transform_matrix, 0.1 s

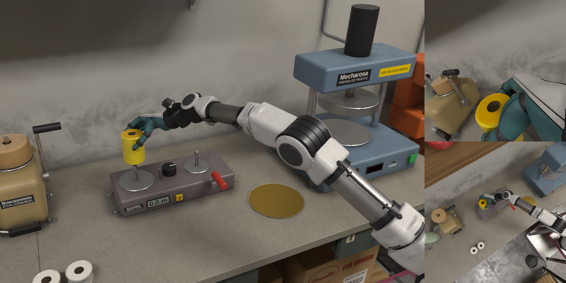R 780 -851 223, 78 12 -62, 15 -99 0, 59, tips 15 9 124, 21 82 125, 4 84 125, -13 84 121. Camera 979 225 834, -35 -79 -50, -91 40 1
matrix: 0.612 0.153 0.776 0.780 0.092 -0.988 0.122 -0.851 0.786 -0.003 -0.619 0.223; gripper: 0.059; thumb: 0.015 0.009 0.124; index: 0.021 0.082 0.125; middle: 0.004 0.084 0.125; ring: -0.013 0.084 0.121

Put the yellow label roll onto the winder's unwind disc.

matrix: 0.612 0.153 0.776 0.780 0.092 -0.988 0.122 -0.850 0.785 -0.003 -0.619 0.222; gripper: 0.044; thumb: 0.016 0.034 0.121; index: 0.021 0.066 0.123; middle: 0.004 0.074 0.123; ring: -0.013 0.081 0.122
